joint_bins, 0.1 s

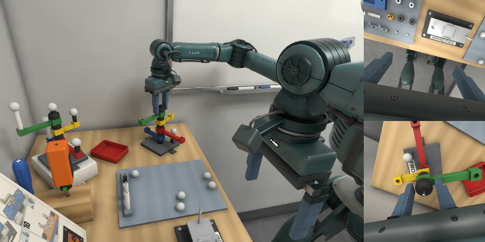R joints 111 71 -106 80 -85 95 -118, 463 -496 162, 0 -1 -100, 81 59 0, 37. L joints 117 27 -92 98 -65 97 -108, 414 78 271, 0 0 -100, 0 -100 0, 110. Torso joints 332. Base. Camera 645 306 555, -28 -84 -47, -96 29 5

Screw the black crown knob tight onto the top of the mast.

128 128 128 128 128 128 128 0 128 128 128 128 128 128 128 255 128 128 128 128
